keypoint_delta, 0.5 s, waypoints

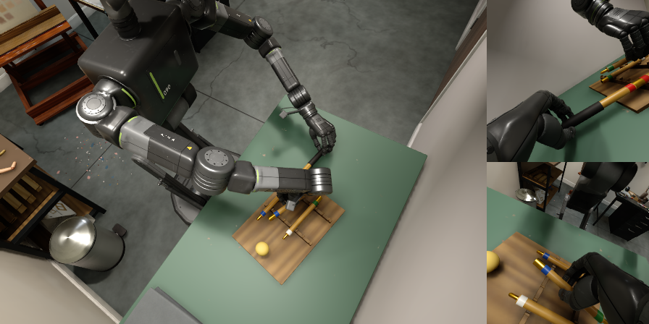R 44 999 340, 2 96 -27, -71 20 68, 12, tips 16 32 124, 20 60 125, 4 58 126, -12 55 122, -28 54 109. L 189 1043 568, 15 84 -51, -57 50 65, 14, tips 14 -33 124, 22 -63 127, 3 -62 126, -12 -48 116, -28 -55 110. Base. Camera 1860, -10 89 45, 99 11 0

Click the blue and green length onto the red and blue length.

R514463468444512558478499553t501517495i500489496m500495497r500498499l500500500 L500500500508492490492507509t504475490i499512496m501511495r500500500l500500500 B500500500
